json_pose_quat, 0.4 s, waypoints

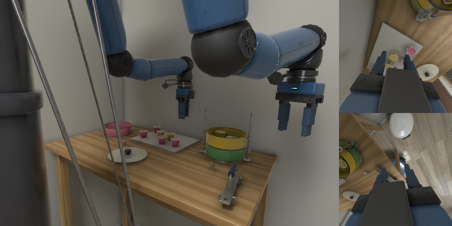R 509 -170 182, 0 0 -100, 0 -100 0, 50. L 475 296 137, 1 0 -100, -77 -63 0, 50. Base. Camera -47 -449 317, 51 84 -19, 86 -51 2
{"right": {"position": [0.509, -0.170, 0.182], "rotation": [0.001, -1.000, 0.000, 0.001], "gripper": 0.050}, "left": {"position": [0.475, 0.296, 0.137], "rotation": [0.001, 0.903, -0.429, 0.003], "gripper": 0.050}, "base": [0.000, 0.000, 0.000]}

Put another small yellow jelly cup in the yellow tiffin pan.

{"left": {"position": [0.440, 0.335, 0.095], "rotation": [0.000, 0.954, -0.299, 0.001]}}
